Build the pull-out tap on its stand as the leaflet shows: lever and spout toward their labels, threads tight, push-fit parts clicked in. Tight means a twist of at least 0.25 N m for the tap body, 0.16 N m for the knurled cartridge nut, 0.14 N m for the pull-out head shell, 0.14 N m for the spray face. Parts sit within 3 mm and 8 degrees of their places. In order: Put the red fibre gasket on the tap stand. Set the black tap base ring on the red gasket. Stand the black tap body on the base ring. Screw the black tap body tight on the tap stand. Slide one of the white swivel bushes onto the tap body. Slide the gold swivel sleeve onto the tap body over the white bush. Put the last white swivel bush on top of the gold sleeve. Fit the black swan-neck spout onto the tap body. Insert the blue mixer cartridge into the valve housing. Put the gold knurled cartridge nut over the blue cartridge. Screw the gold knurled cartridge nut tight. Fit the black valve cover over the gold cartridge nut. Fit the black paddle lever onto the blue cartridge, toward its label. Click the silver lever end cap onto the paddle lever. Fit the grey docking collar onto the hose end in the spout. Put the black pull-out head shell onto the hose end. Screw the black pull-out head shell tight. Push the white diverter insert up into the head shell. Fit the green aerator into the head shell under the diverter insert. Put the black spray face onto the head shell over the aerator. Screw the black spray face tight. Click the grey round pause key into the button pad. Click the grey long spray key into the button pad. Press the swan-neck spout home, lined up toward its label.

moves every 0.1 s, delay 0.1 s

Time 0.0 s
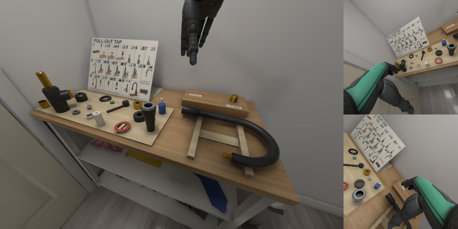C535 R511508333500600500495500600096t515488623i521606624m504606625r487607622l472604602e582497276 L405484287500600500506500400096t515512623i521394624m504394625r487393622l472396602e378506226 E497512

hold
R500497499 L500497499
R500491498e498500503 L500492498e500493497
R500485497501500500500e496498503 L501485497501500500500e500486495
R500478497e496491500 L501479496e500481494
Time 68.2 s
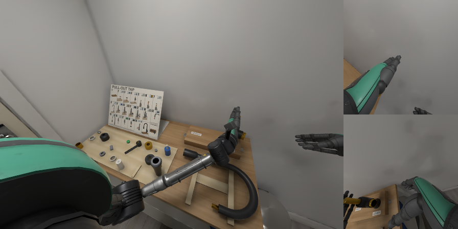C536 R621589324423550539561540568096t515488623i521606624m504606625r487607622l472604602e607573213 L581577342599500512512499401030t555396574i527357597m504346602r483354597l460375582e460602284 E532531

L515499509r500499499l500503503e512495508
L517500514r500499499e513494510
L518500515l500504504e513494510
L518499514r500501501l499505504e514493509
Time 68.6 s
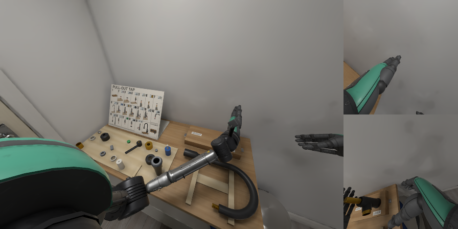C536 R621589324423550539561540568096t515488623i521606624m504606625r487607622l472604602e608573213 L584577348599502514514499401030t555396574i527357597m504346602r482353595l460374582e465600288 E532531

L518498513l499505504e514493508
L519498512l499505504e515493508
L518498511r500501501l500502500e515493507
L512498508l500500498
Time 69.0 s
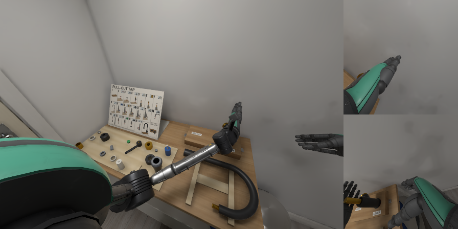C536 R621589324423551539561540568096t515488623i521606624m504606625r487607622l472604602e608573213 L588577355599502512512500401030t555396574i527357597m504346602r483355597l459377586e468597292 E532531

L503498506l500499497
L496499505l500498496
L492499504l500497495
L489500496l500499500
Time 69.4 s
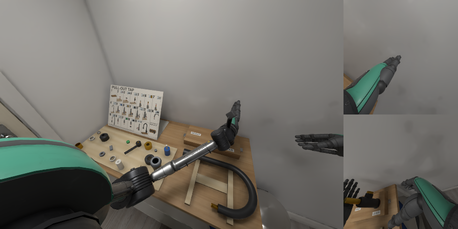C536 R621589325423550539561540568096t515488623i521606624m504606625r487607622l472604602e607573214 L586577357599500511511499401030t555396574i527357597m504346602r483355598l460376582e467597293 E532531

L486499486l500499500
L485499479l501503505e484508491
L487499479l501502503e485507491
L493500486l500502503e491504494
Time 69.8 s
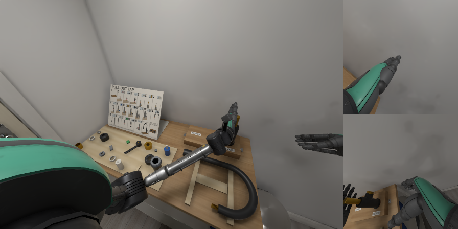C536 R621589324423550539561540568096t515488623i521606624m504606625r487607622l472604602e607573213 L581577351599499511511499401030t555396574i527357597m504346602r483355598l460376583e461599290 E532531

hold
Ll500500501
hold
L499499499
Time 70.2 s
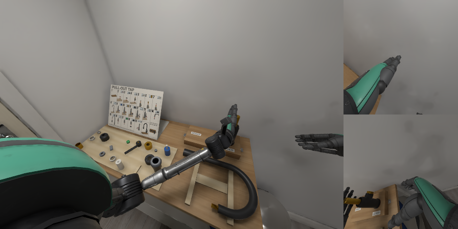C536 R621589324423550539561540568096t515488623i521606624m504606625r487607622l472604602e607573213 L580577348599499511511499401030t555396574i527357597m504346602r483355598l460377585e459600289 E532531

L495499491
L492499484l500500499
L498499483
L507499488l500500499
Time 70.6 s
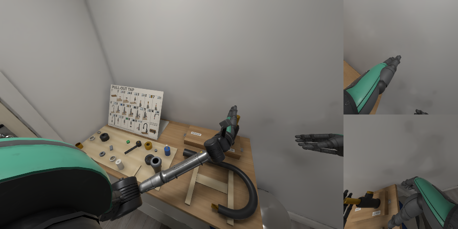C536 R621589324423550539561540568096t515488623i521606624m504606625r487607622l472604602e607573213 L578577344599499511511499401030t555396574i527357597m504346602r483355598l460377585e457601287 E532531

L513500493l500500501
L513500497l500501501
L513500503m500499498e511497505
L514500510m500499499l500503504e511495510
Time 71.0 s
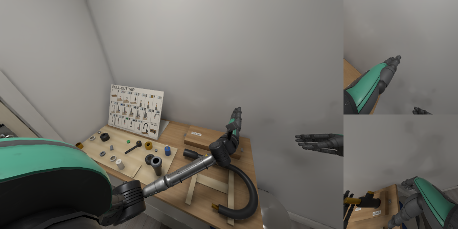C536 R621589324423550539561540568096t515488623i521606624m504606625r487607622l472604602e607573213 L582577342599500513513499401030t555396574i527357597m504346601r483354596l460374581e461602284 E532531

L516499514m500501501l500504505e512493511
L517499515e512493510
L517499514e513493510
L517499513l500504505e514493509
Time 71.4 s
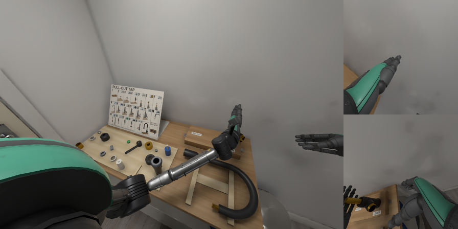C536 R622589324423551539561540568096t515488623i521606624m504606625r487607622l472604602e607573213 L585577349599502514514499401029t555396574i527357597m504347602r483355598l460374582e465600288 E532531

L518498512l500505505e515493507
L518498512e515493506
L512498508l500503502e509496504
L504498505l500502500e502499502
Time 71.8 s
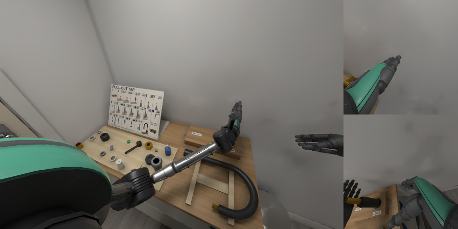C536 R622589324423551539561540568096t515488623i521606624m504606625r487607622l472604602e608573213 L588578355599502512512500401029t555396574i527357597m504347602r483355598l460379588e468597292 E532531

L497498503l500500498e496501501
L493499502
L488499495l500497496
L485499486l500497498
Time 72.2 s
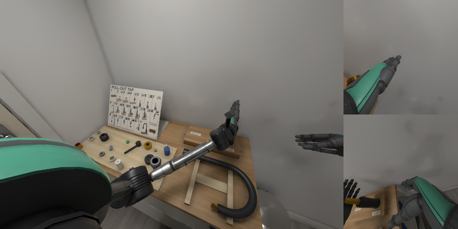C536 R621589324423550539561540568096t515488623i521606624m504606625r487607622l472604602e606573213 L585577356599500511511499401029t555396574i527357597m504347602r483355598l460380586e464597293 E532531

L485499480
L487499478e485507489
L488499478e485506490
L490499479e488506489
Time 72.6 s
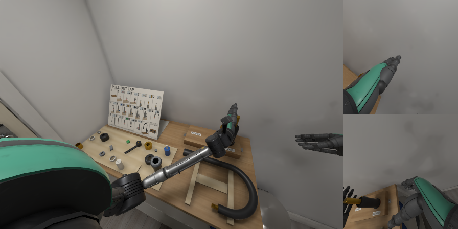C536 R621589324423550539561540568096t515488623i521606624m504606625r487607622l472604602e607573213 L580577348599500511511499401029t555396574i527357597m504347602r483355598l460377585e460600289 E532531

L499500483e497504491
L508500488
L512499493
L513499496
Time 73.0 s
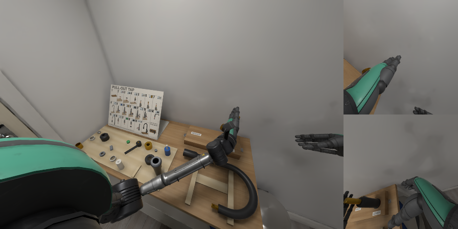C536 R621589324423550539561540568096t515488623i521606624m504606625r487607622l472604602e607573213 L580577342599500512512499401029t555396574i527357597m504347602r483355597l460375582e459602285 E532531

L513499503
L514499510l500503504
L515500514l500504505
L515500515r500502502
